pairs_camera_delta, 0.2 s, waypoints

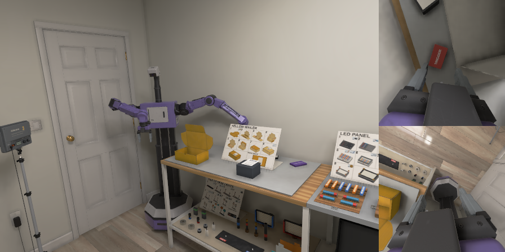R -357 119 1893, 6 98 20, -99 4 14, 84. L 490 163 1960, 17 98 -6, -92 14 -37, 68. Base. Camera 655, -6 -98 -20

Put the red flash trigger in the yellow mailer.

R: position x=+0 y=+0 z=+0 | L: position x=+1 y=-1 z=+1 | base forward=+0 left=+0 turn_left=+0.0
